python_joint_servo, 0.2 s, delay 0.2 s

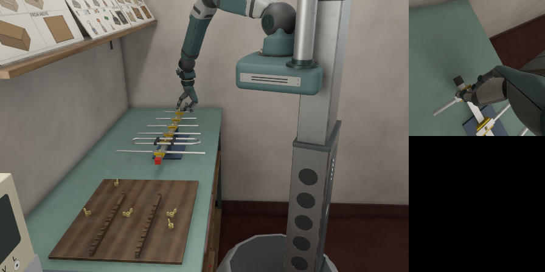R joints 25 70 81 29 115, 582 -214 93, 46 39 -80, -61 -52 -60, 0, tips 47 29 123, 22 44 116, 7 43 75. Torso joints 792. Base. Camera -258 1147 623, 43 -82 -39, -89 -46 -3
arm.servo_j([0.432, 1.214, 1.420, 0.508, 2.006])
arm.gripper.move(0.000)
arm.move_thumb(0.047, 0.029, 0.123)
arm.move_index(0.022, 0.044, 0.116)
arm.move_middle(0.007, 0.043, 0.075)
torso.move(0.792)
base.move(0.000, 0.000, 0.000)

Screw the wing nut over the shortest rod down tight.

arm.servo_j([0.406, 1.212, 1.429, 0.501, 2.301])
arm.move_thumb(0.044, 0.057, 0.113)
arm.move_index(0.019, 0.032, 0.109)
arm.move_middle(0.007, 0.044, 0.074)
